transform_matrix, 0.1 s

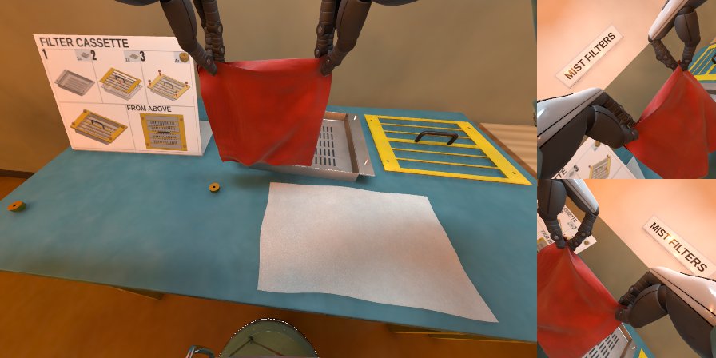R 511 -84 288, 36 10 -93, 90 25 37, 0, tips 14 33 125, 22 46 124, 5 49 125. L 511 83 288, 35 -14 -93, -86 35 -38, 1, tips 16 -35 125, 21 -51 126, 4 -51 126. Base. Head 0 50. Camera 196 0 379, 64 0 -77, 0 -100 0
right matrix: -0.265 0.895 0.359 0.511 0.964 0.245 0.100 -0.084 0.001 0.372 -0.928 0.288; gripper: 0.000; thumb: 0.014 0.033 0.125; index: 0.022 0.046 0.124; middle: 0.005 0.049 0.125
left matrix: -0.373 -0.859 0.351 0.511 -0.928 0.345 -0.140 0.083 -0.001 -0.378 -0.926 0.288; gripper: 0.001; thumb: 0.016 -0.035 0.125; index: 0.021 -0.051 0.126; middle: 0.004 -0.051 0.126
base: 0.000 0.000 0.000
head: 0.000 0.871

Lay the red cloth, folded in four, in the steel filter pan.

right matrix: -0.264 0.895 0.358 0.511 0.964 0.245 0.098 -0.084 0.000 0.371 -0.928 0.288; thumb: 0.017 0.055 0.117; index: 0.019 0.035 0.119; middle: 0.005 0.045 0.123
left matrix: -0.373 -0.858 0.352 0.511 -0.928 0.345 -0.141 0.083 -0.001 -0.379 -0.925 0.288; gripper: 0.000; thumb: 0.018 -0.056 0.117; index: 0.020 -0.039 0.120; middle: 0.004 -0.044 0.122
base: 0.008 0.000 -0.082
head: -0.002 0.872
